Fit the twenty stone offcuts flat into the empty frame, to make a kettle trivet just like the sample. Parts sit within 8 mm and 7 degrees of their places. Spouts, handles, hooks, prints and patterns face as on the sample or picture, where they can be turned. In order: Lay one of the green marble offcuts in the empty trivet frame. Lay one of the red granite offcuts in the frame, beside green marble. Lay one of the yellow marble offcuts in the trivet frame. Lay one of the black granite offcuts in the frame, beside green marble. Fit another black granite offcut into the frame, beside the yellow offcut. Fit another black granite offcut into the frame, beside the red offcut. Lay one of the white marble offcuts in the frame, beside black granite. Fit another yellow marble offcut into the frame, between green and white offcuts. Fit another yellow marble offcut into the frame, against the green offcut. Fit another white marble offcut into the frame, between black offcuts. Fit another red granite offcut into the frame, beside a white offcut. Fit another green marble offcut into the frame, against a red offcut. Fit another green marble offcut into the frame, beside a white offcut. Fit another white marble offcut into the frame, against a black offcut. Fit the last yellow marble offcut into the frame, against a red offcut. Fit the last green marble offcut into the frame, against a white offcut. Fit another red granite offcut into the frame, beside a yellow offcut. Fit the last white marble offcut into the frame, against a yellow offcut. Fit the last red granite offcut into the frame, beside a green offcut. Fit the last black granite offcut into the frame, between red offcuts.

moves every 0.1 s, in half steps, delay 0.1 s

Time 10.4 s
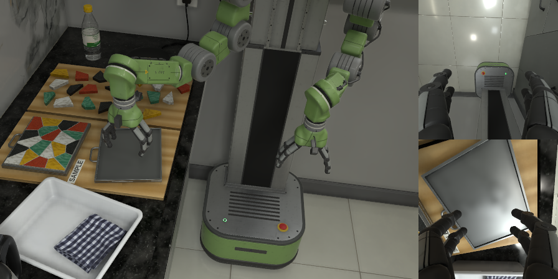C541 R454724501501600500594499465087t518445647i518548647m482548647r482452647e505685554 L589736500500600500401500511126t518574647i518426647m482426647r482574647e625692566

R424502609499524503500t500509500i500488488m500488488r500512488
R441502620501524502500t500509497i500488486m500488486r500512486
R461502627501524502500t500509494i500490490m500490490r500510490
R479502631501524502500t500508491i500497495m500497495r500503495
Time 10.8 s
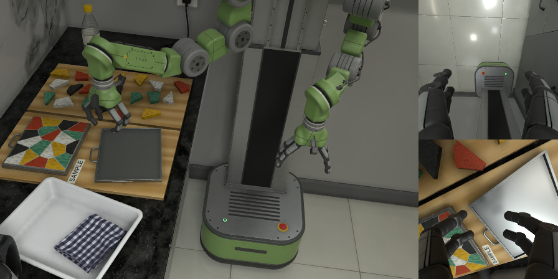C541 R438725524500600499586499448060t518457645i518532634m482532634r482468634e499686562 L589736500500600500401500511126t518574647i518426647m482426647r482574647e625692566

R499502633503524501500t500510487i500498498m500498498r500502498
R517502633503524501500t500511491i500499499m500499499r500502499
R537502628503524501500t500510499i500490497m500490497r500510497
R554504621502524499500t500495505i500499500m500499500r500501500
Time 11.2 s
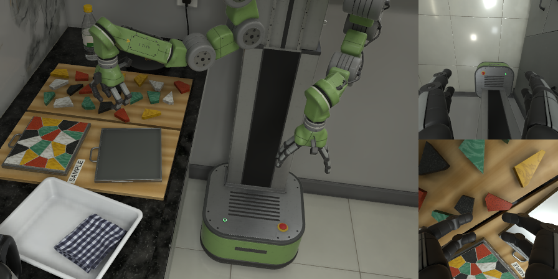C541 R438725552500600499575500434044t518469633i518529630m482529630r482471630e506688574 L589736500500600500401500511126t518574647i518426647m482426647r482574647e625692566

R563502604502522499500t500496501
R563502584502520499500t500499494
R557504560502516499500t500505494
R549508542502510499500t500505497i500493498m500493498r500507498
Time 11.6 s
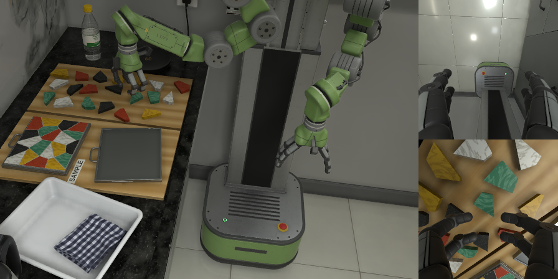C541 R451726573499600499564500423044t518468633i518528630m482528630r482472630e521689581 L589736500500600500401500511126t518574647i518426647m482426647r482574647e625692566

R535510526502506499500t500510497i500482492m500482492r500517492
R520510516502504499500t500501499i500501500m500501500r500499500
R508508507r500493502
R504504503
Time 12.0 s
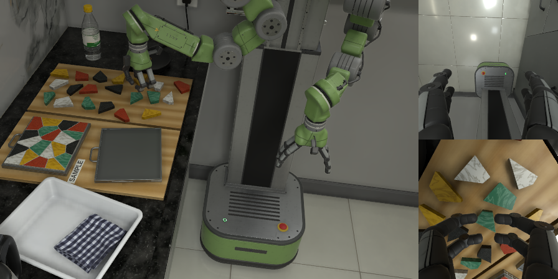C541 R457728578499600500560500420029t518475630i518520627m482520627r482480627e529691582 L589736500500600500401500511126t518574647i518426647m482426647r482574647e625692566

Ri500506502m500506502
hold
hold
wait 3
R496506500
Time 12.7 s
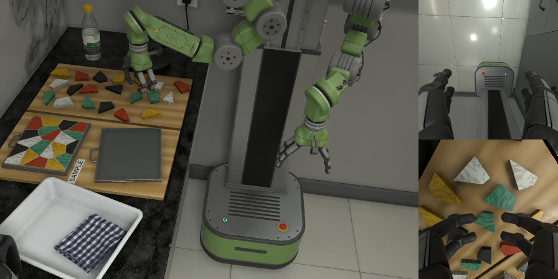C541 R457729578500600500560500420041t518472630i518529631m482529631r482471630e530691582 L589736500500600500401500511126t518574647i518426647m482426647r482574647e625692566

R490514499
R489514497
R490510499
R496508500
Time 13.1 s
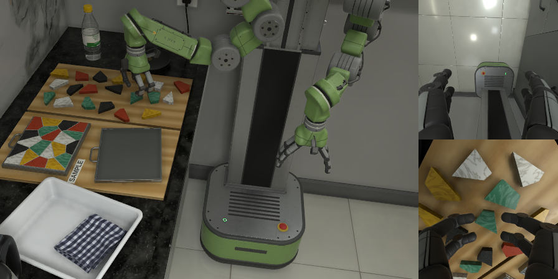C541 R455731577500600500560500420041t518472630i518529631m482529631r482471630e528693582 L589736500500600500401500511126t518574647i518426647m482426647r482574647e625692566

R500506500
R503504501
R503502501
R501500502
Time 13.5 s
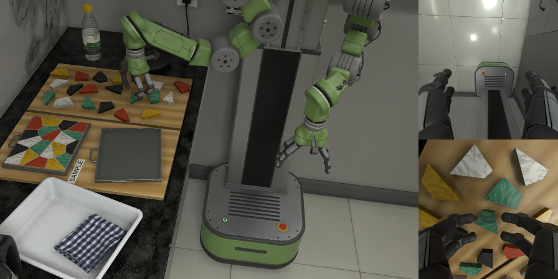C541 R455733577500600500560500420041t518472630i518529631m482529631r482471630e527694582 L589736500500600500401500511126t518574647i518426647m482426647r482574647e625692566

hold
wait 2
R500506500
R500514500
R500520500
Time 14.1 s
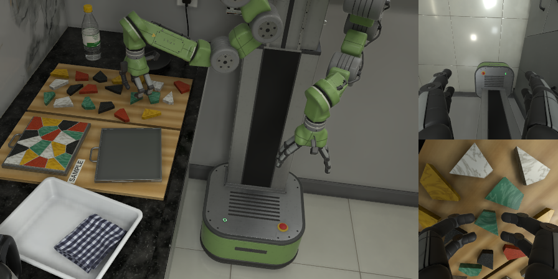C541 R454734577500600500560500420041t518472630i518529631m482529631r482471630e527694582 L589736500500600500401500511126t518574647i518426647m482426647r482574647e625692566

R500520500
R501518502
R501512502t500504500i500497500m500497500r500502500
R501506502t500506500i500495500m500495500r500505500
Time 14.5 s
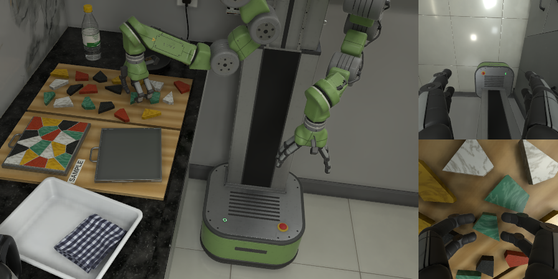C541 R454738577500600500560500420041t518472630i518529631m482529631r482471630e528697582 L589736500500600500401500511126t518574647i518426647m482426647r482574647e625692566

Ri500495500m500495500
Ri500495500m500495500r500505500
Ri500495500m500495500r500505500
Rt500501500i500495500m500495500r500505500
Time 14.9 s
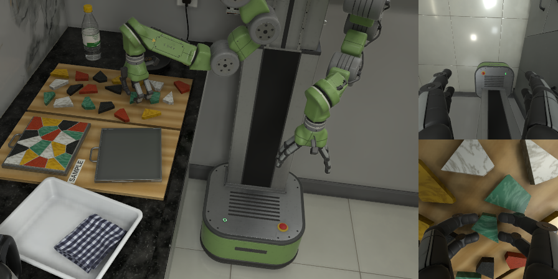C541 R454738577500600500560500420029t518477630i518523631m482523631r482477630e528698582 L589736500500600500401500511126t518574647i518426647m482426647r482574647e625692566

Rt500502500i500495500m500495500r500505500
Rt500498500i500495500m500501500r500499500
Rt500500499i500498499m500497499r500502499
Rt500502498i500495497m500494497r500506497
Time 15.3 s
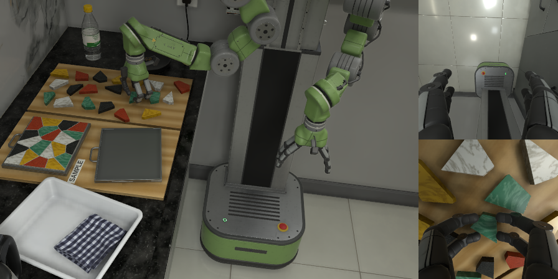C541 R454738577500600500560500420026t518477630i518519631m482521631r482478631e528698582 L589736500500600500401500511126t518574647i518426647m482426647r482574647e625692566

Rt500502499i500497498m500495498r500506498
R501494502m500497499r500505499
R501490502r500505498
R501482502
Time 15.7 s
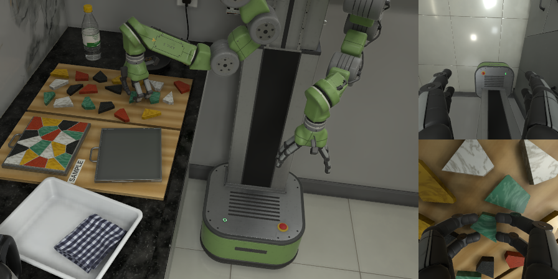C541 R454737577500600500560500420026t518477630i518519630m482520630r482478631e528697582 L589736500500600500401500511126t518574647i518426647m482426647r482574647e625692566

R502478499500498500500
R501474490500496500500
R500472479500494500500
R499474462500488500500m500497499
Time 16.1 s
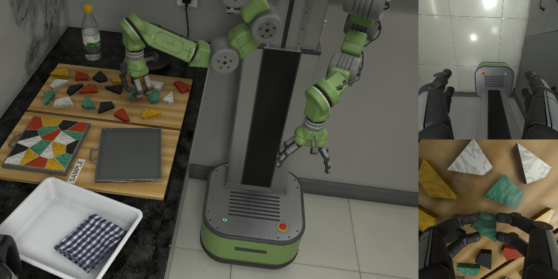C541 R454733576500600500562500421026t518477630i518519630m482520630r482479631e527695582 L589736500500600500401500511126t518574647i518426647m482426647r482574647e625692566

R500476443500482500500t500502499i500496498m500496498r500505497
R502480421500476500500t500503499i500495498r500506497
R505484406498472501500
R509490394498468501500
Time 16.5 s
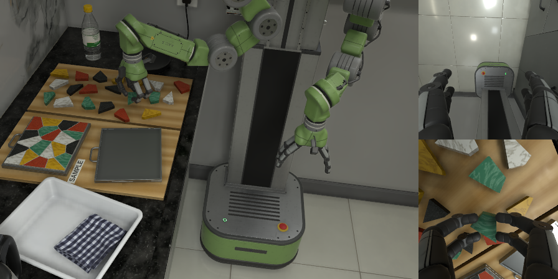C541 R454729561500600501573501431026t518477630i518519630m482520630r482479631e524692581 L589736500500600500401500511126t518574647i518426647m482426647r482574647e625692566

R516496386498466501500
R522498384498464501500
R525498385497464499500
R530498387499464498500
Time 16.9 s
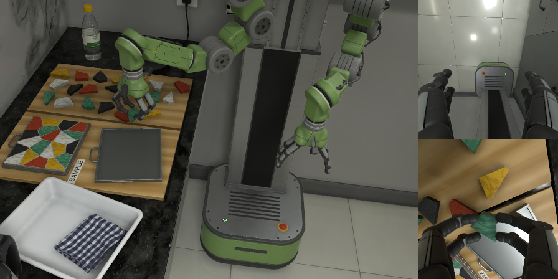C541 R457728537499600501588501452026t519477630i518519631m482520630r482479631e520691576 L589736500500600500401500511126t518574647i518426647m482426647r482574647e625692566

R536498388498464501500
R541498390498464501500
R544498390497466499500
R543498400497468499500
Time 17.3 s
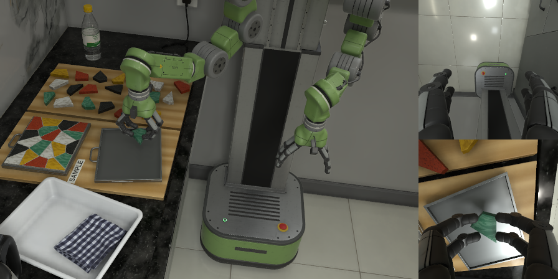C541 R466728509499600501598501480026t519477630i518519631m482520630r482479631e514690564 L589736500500600500401500511126t518574647i518426647m482426647r482574647e625692566

R542498415497470499500
R536498434497476499500
R529500449498482501500
R521506468498488501500
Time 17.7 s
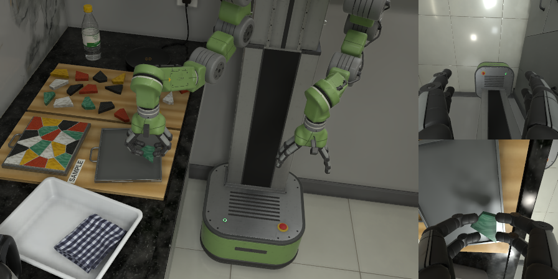C541 R473728495500600501600500497026t519477630i518519631m482520630r482479631e513690557 L589736500500600500401500511126t518574647i518426647m482426647r482574647e625692566

R514512481497492499500
R506512490
R503510496
R503506501
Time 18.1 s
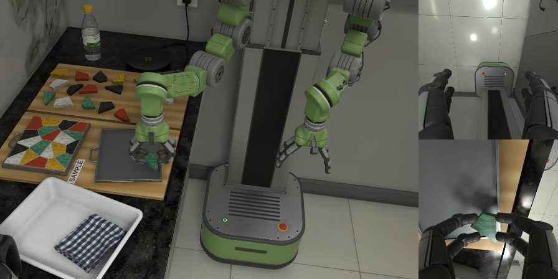C541 R475731491500600500600500502026t519477630i518519631m482520630r482479631e513691554 L589736500500600500401500511126t518574647i518426647m482426647r482574647e625692566

R503502501
hold
R501498502
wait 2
R503500501500496500500
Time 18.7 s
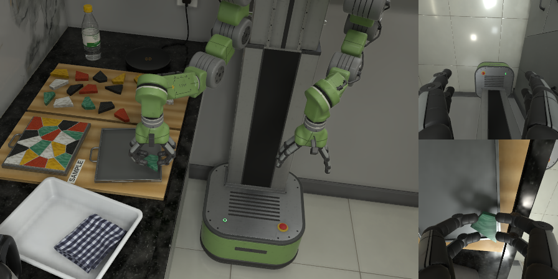C541 R475732490500600500600500502026t519477630i518519631m482520630r482479631e513692554 L589736500500600500401500511126t518574647i518426647m482426647r482574647e625692566

R503500501500494500500
R503502498500492500500
R503504498500494500500
R503508501
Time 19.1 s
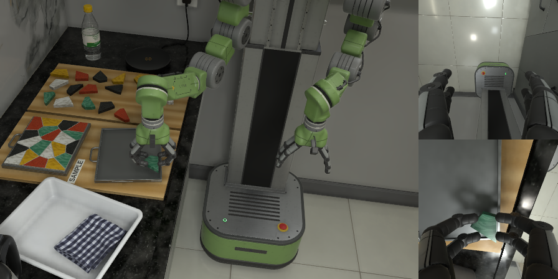C541 R476732490500600500600500506026t519477630i518519631m482520630r482479631e513692554 L589736500500600500401500511126t518574647i518426647m482426647r482574647e625692566

R501508502
R501510502
R503512501
R505512502
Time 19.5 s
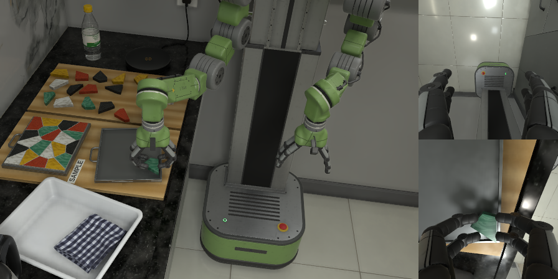C541 R476735490500600500600500507026t519477630i518519631m482520630r482479631e513693554 L589736500500600500401500511126t518574647i518426647m482426647r482574647e625692566

R505508502t500502499i500497499m500497499r500505498
R504504503t500501500i500499500m500499500r500502500
Rt500499500i500501500m500501500r500499500
Rt500498500r500498500
Rt500497500i500503500m500503500r500497500
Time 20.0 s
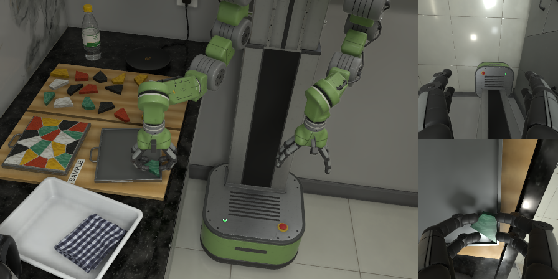C541 R476737490500600500600500507026t519477630i518519631m482520630r482479631e514694554 L589736500500600500401500511126t518574647i518426647m482426647r482574647e625692566

R501500502t500497500i500503500m500503500r500497500
Ri500505500m500504500r500497500
Rm500503500
Rr500499500
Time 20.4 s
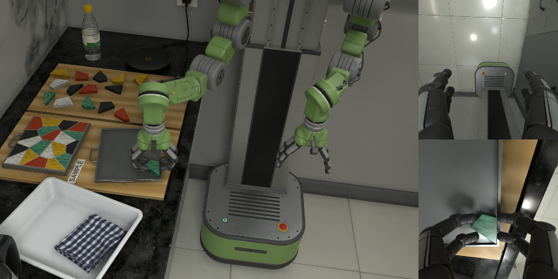C541 R476737490500600500600500507033t519474630i518523631m482523630r482475631e514694554 L589736500500600500401500511126t518574647i518426647m482426647r482574647e625692566

Rt500501501
Rm500501500
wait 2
R501492502
R499486503
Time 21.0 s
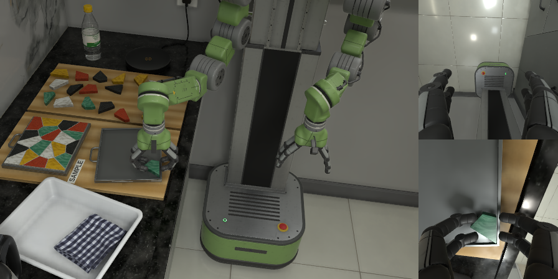C541 R476736490500600500600500507034t519475631i518525631m482525631r482475631e514694554 L589736500500600500401500511126t518574647i518426647m482426647r482574647e625692566

R496482509500502500500
R490480519500508500500t500497500i500503500m500503500r500498500
R478480535500514500500r500497500
R468482553501520502500i500503500
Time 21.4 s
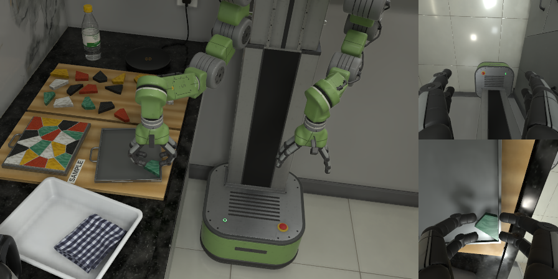C541 R474733494500600500600500501038t519473631i518527631m482527631r482473631e513693556 L589736500500600500401500511126t518574647i518426647m482426647r482574647e625692566

R456482568500530500500
R447484582500536500500
R442490592500540500500
R436496598501542502500
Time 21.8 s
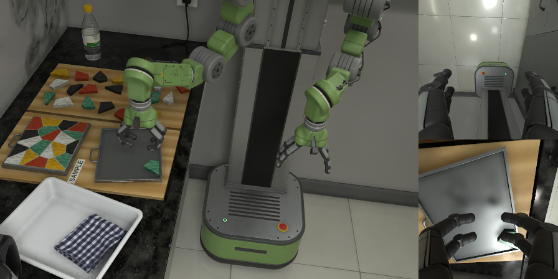C541 R463730511500600499597500476040t519472631i518528631m482528631r482472631e513692564 L589736500500600500401500511126t518574647i518426647m482426647r482574647e625692566

R434498599501544502500
R435500601502544499500
R433500602502544499500
R433500602501542502500
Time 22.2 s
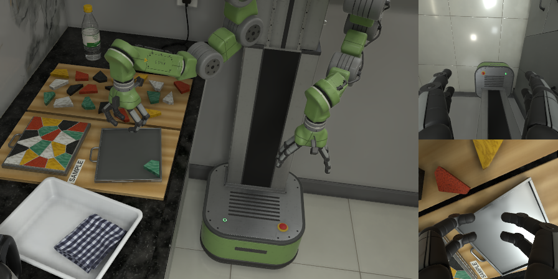C541 R450730529500600499586499450040t519472631i518528631m482528631r482472631e511693569 L589736500500600500401500511126t518574647i518426647m482426647r482574647e625692566

R435498601501542502500
R435498601503544501500
R435498601503544501500
R435500601501544502500
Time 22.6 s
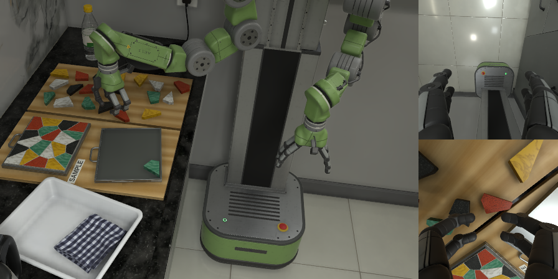C541 R436730551500600500566500425040t519472631i518528631m482528631r482472631e505693574 L589736500500600500401500511126t518574647i518426647m482426647r482574647e625692566

R434498599501544502500
R436498598501542502500
R442496590501538502500
R452498577501532502500
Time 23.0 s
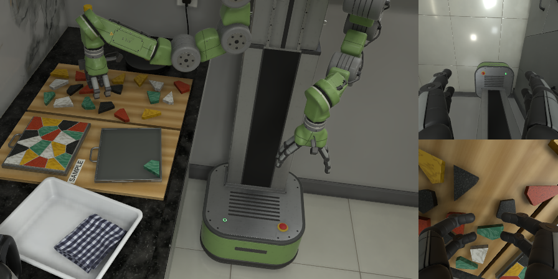C541 R421730572500600499539499408040t519472631i518528631m482528631r482472631e495692578 L589736500500600500401500511126t518574647i518426647m482426647r482574647e625692566

R461502561501526502500
R471508546501520502500
R483510530501514502500
R491510517501508502500
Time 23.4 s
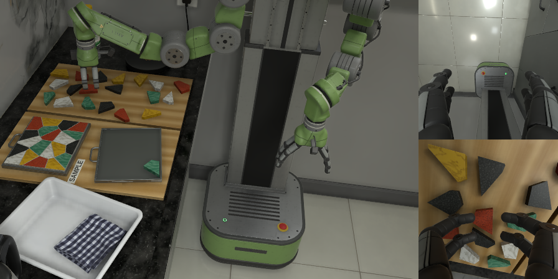C541 R413732585500600500520500402040t519472631i518528631m482528631r482472631e487692583 L589736500500600500401500511126t518574647i518426647m482426647r482574647e625692566

R497506506
hold
hold
R503498501
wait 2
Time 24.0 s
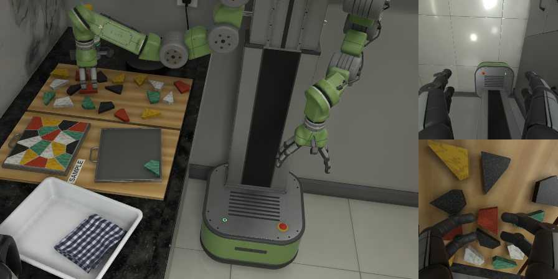C541 R412733585499600500519500402040t519472631i518528631m482528631r482472631e486693584 L589736500500600500401500511126t518574647i518426647m482426647r482574647e625692566

R503506501
R502514499
R502518499
R502518499
R503516501
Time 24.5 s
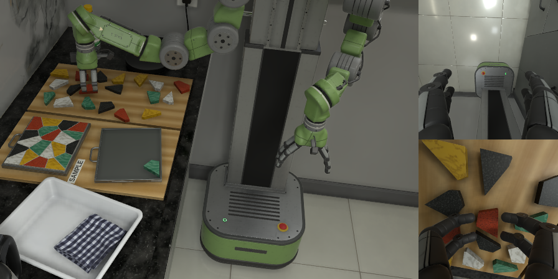C541 R412735585499600500519500402040t519472631i518528631m482528631r482472631e487694584 L589736500500600500401500511126t518574647i518426647m482426647r482574647e625692566

R503512501500500500500t500505500i500497500m500497500r500503500
Rt500507500i500495500m500495500r500505500
Ri500495500r500505500
Ri500495500m500495500r500505500
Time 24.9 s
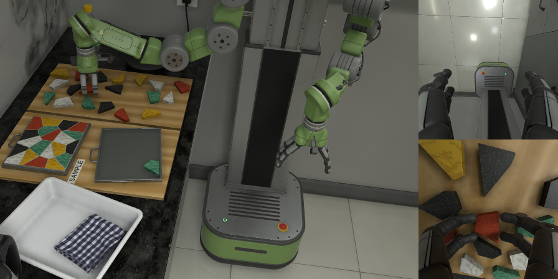C541 R412738585500600500519500402035t519476631i518526631m482526631r482474631e487696583 L589736500500600500401500511126t518574647i518426647m482426647r482574647e625692566

Rt500497499i500500499m500500499r500505500
Rm500501500r500505500
Rt500499498i500498499m500499499r500501499
Rt500503499i500494499m500495499r500504498
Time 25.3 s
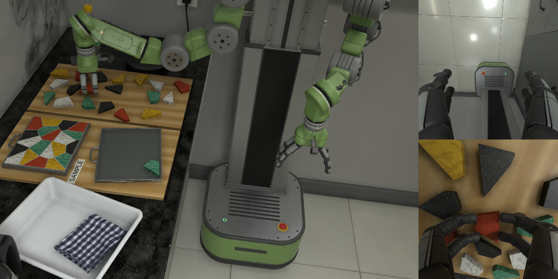C541 R412738585499600500519500402034t519475631i518525631m482524630r482478631e487696583 L589736500500600500401500511126t518574647i518426647m482426647r482574647e625692566

Rt500504499i500493498m500493498r500505497
hold
Rt500502499i500496499m500497499r500504498
R501494502
R501490502
